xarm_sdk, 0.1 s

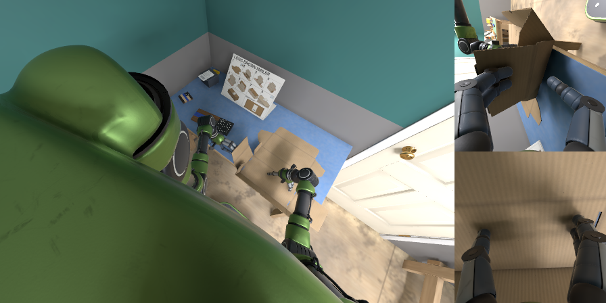R 468 -53 866, 1 0 -100, 4 -100 0, 126, tips 0 -77 145, 12 74 147, -12 75 147. L 405 269 961, 12 -89 -44, -6 44 -90, 55, tips 0 36 141, 12 -35 142, -12 -37 143. Base. Camera 78 41 1778, 33 28 -90, 64 -77 0
right.set_servo_cartesian([468.1, -52.8, 866.0, 179.8, -0.4, 2.2])
right.set_gripper_position(850)
right.move_thumb(0.0, -76.8, 145.3)
right.move_index(11.5, 74.2, 146.5)
right.move_middle(-11.5, 74.6, 146.6)
left.set_servo_cartesian([404.6, 269.0, 960.7, -116.3, 0.0, -172.4])
left.set_gripper_position(372)
left.move_thumb(0.0, 36.2, 141.1)
left.move_index(11.5, -35.2, 141.8)
left.move_middle(-11.5, -36.9, 142.9)
base.move(0.0, 0.0, 0.0)

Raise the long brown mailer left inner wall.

right.set_servo_cartesian([464.6, -54.5, 855.8, 180.0, 0.0, 2.7])
right.set_gripper_position(803)
right.move_thumb(0.0, -72.9, 147.0)
right.move_index(11.5, 69.7, 148.3)
right.move_middle(-11.5, 73.4, 147.2)
left.set_servo_cartesian([418.5, 219.2, 977.2, -121.3, 0.1, -177.4])
left.set_gripper_position(440)
left.move_thumb(0.0, 41.8, 140.6)
left.move_index(11.5, -41.9, 141.1)
left.move_middle(-11.5, -40.2, 141.9)
base.move(0.0, 0.1, 0.0)
